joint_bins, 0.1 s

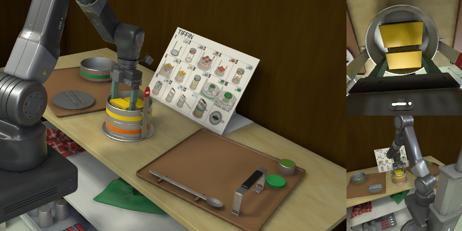R joints -18 37 99 -2 52 20, 469 59 873, -12 -6 -99, -1 -100 7, 86. Torso joints 434. Base. Camera -431 -1011 1552, 65 60 -46, 71 -69 10

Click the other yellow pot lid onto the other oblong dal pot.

129 127 130 128 124 127 170 128 128 128 128
